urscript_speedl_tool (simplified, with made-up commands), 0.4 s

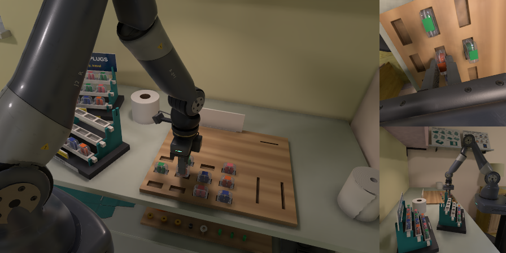R 7 528 544, 0 100 0, 24 0 97, 16. Base. Camera 1320, 3 58 82, 100 -5 0

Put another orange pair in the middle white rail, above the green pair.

speedl(in_tool([0.092, 0.014, -0.148, 0.00, 0.00, 0.04]), a=5)
rq_move(223)
set_base([0.000, 0.000, 0.000])
